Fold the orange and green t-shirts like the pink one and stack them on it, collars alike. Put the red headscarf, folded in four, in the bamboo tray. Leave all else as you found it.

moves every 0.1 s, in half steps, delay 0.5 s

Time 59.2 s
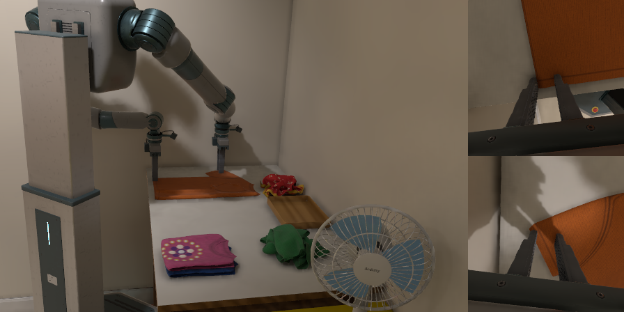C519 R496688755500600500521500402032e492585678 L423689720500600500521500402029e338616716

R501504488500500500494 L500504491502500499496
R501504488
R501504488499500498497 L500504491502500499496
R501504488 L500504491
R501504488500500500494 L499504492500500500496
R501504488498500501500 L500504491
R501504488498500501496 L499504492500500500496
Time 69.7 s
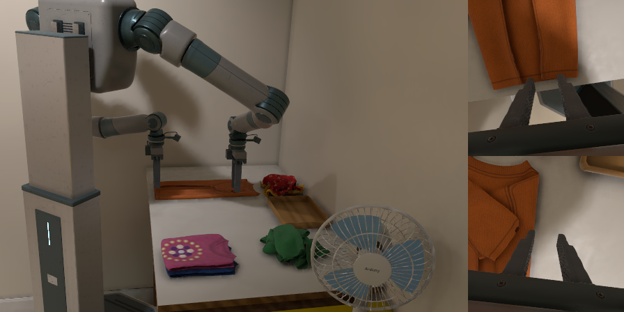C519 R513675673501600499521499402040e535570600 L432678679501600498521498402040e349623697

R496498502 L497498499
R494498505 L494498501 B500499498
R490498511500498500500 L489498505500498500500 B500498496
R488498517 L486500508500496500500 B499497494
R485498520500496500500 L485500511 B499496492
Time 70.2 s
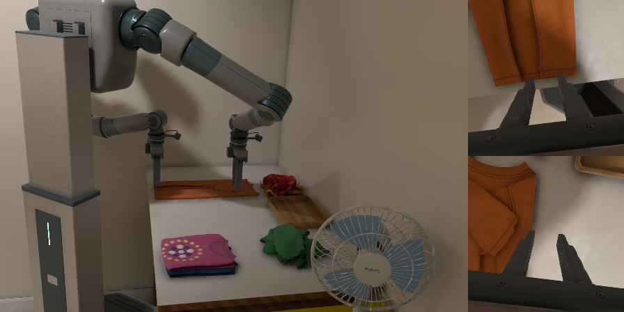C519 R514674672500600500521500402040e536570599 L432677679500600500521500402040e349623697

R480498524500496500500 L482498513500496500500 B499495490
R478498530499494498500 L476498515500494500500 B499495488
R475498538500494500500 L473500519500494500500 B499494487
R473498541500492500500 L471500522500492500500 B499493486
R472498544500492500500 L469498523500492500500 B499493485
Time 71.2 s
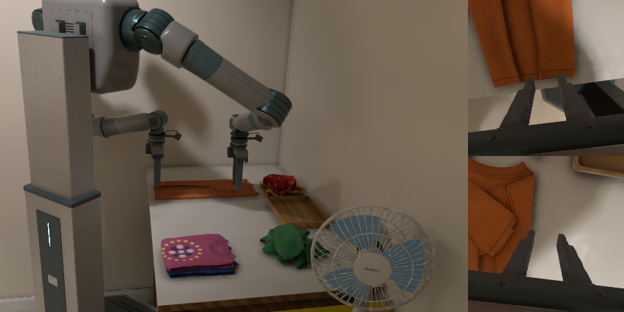C519 R514674672500600500521500402040e535575596 L432677679500600500521500402040e350623698

R457496566501490497500e479530565 L456498533500488500500 B498489477
R456498568500490500500 L454500534500490500500 B498489477
R456498568500488500500 L452500535502488499500 B498489476
R455496569500488500500 L451498538502488499500 B498488475
R454496572500488500500 L451498538500488500500 B498488475
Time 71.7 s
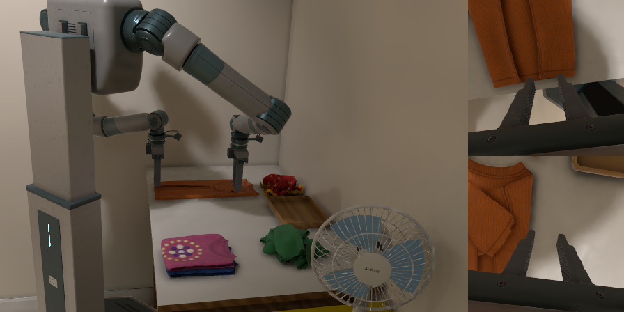C519 R514674671500600500520500402040e535580593 L432677678500600500520500402040e351622700

R454498572500488500500 L451498538500488500500 B498488475
R452498573500488500500 L451500538500488500500 B498488475
R452498573502488499500 L449500538500488500500e450484525 B497488474
R452498573502488499500 L451500538500488500500 B497489475
R453498570502488499500 L451498538500488500500 B498489475
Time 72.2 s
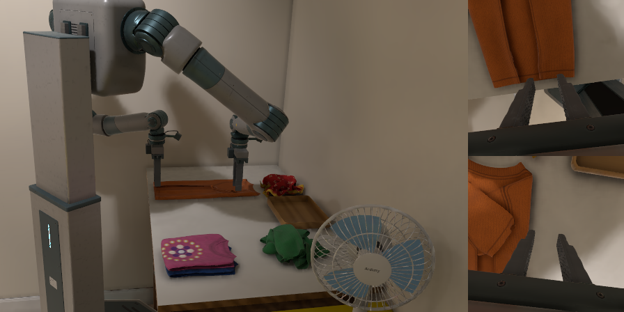C519 R514674671500600500520500402040e533585591 L432677678501600500520500402040e351621702

R454496572500488500500 L451498538500488500500 B498488475
R455498569500488500500 L453500537500490500500 B498488475
R457498566500488500500 L456500533501490502500 B498489477
R458496563502490499500 L456498533500490500500 B498490478
R458496563500490500500 L458498532500490500500 B498490478
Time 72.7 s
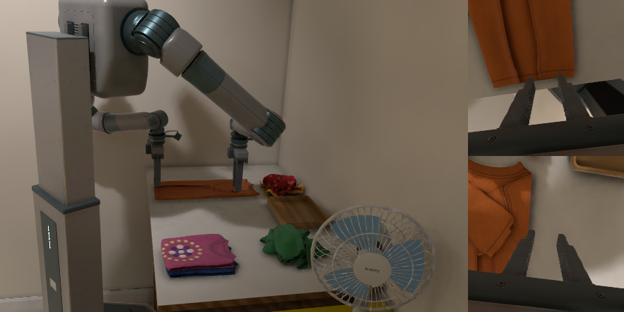C519 R514674671500600500520500402040e530588590 L432677678501600500520500402040e352618706

R459498560500490500500e472508563 L458498532500490500500 B498490479
R462498557500490500500 L462498528500490500500 B499491480
R467498552502490499500 L464500527500490500500 B499491481
R470498549502492499500 L468500526500492500500 B499492482
R472498546502492499500 L470498525502492499500 B498492484
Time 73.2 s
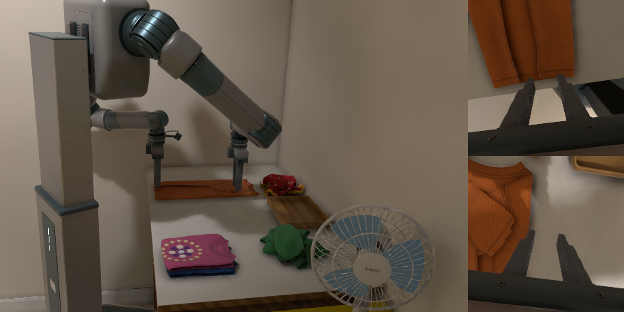C519 R514674671500600500520500402040e527590589 L432677678500600500520500402040e353614709

R473498541500494500500 L472498521502494499500 B498493486
R475498538500494500500 L473498519502494499500 B499494487
R479498531500494500500 L476498515500494500500 B499495489
R482498528 L481500515 B499496490
R486498522500496500500 L485500511500496500500 B499496492
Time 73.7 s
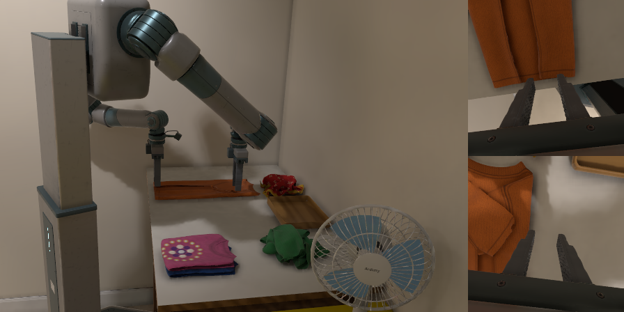C519 R514674671500600500520500402040e524590588 L432677679500600500520500402040e354609712

R487498515 L488498508 B500497494
R492498510 L489498505501498502500 B500498496
R494498505502498499500 B500499497
R495498504 L496498500500498500500
hold
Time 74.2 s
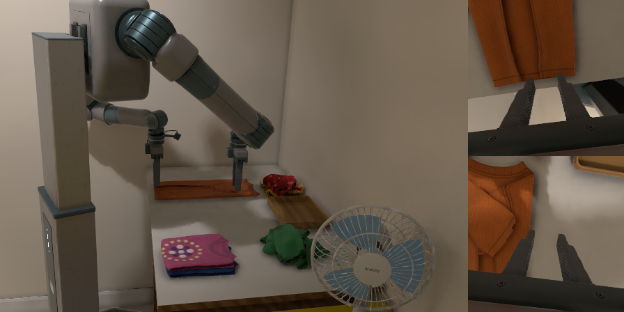C519 R513674672500600500520500402040e522590589 L432677679501600500520500402040e354606713

R499498498500500500500
hold
hold
L498498505498486501500
L498498514496472502500
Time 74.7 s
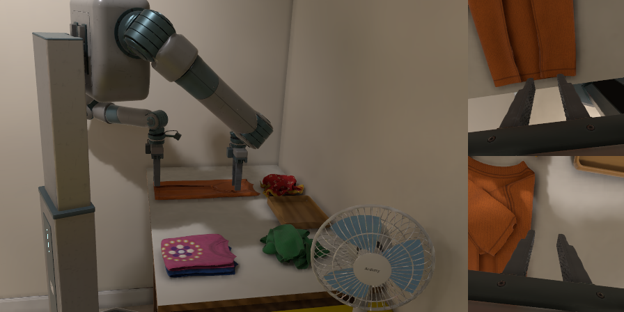C519 R513674672500600500521500402040e521590589 L431677679500600500521500402040e354605713

L497498521496460502500
L497498521497458503500
L497498521497456503500
L497498521495456504500
L497498521495456502500
L498498521496458502500
